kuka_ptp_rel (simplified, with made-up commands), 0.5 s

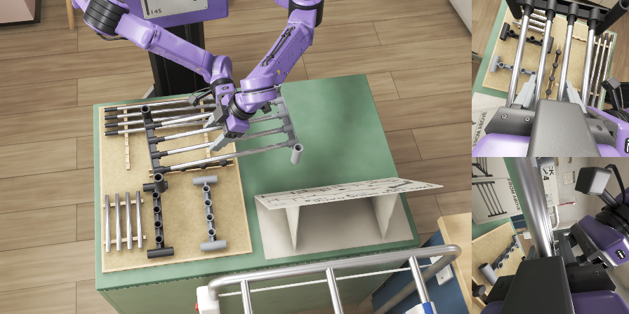R joints 121 -7 51 96 -121 -98 70, 606 71 220, 100 -1 0, 0 0 100, 32. L joints 101 23 89 65 -31 -90 -22, 607 14 218, -1 -55 -84, -100 0 1, 55. Torso joints 675. Base. Camera 1274 -91 1357, -46 12 -88, 23 97 1

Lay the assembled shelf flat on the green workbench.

R: PTP_REL {A1 1.71, A2 0.88, A3 2.90, A4 7.32, A5 5.02, A6 -8.14, A7 4.79}
L: PTP_REL {A1 0.20, A2 -0.03, A3 0.05, A4 -0.04, A5 0.16, A6 -0.21, A7 0.18}
L: GRIP(15.3)
SET_torso({t1 -2.0})
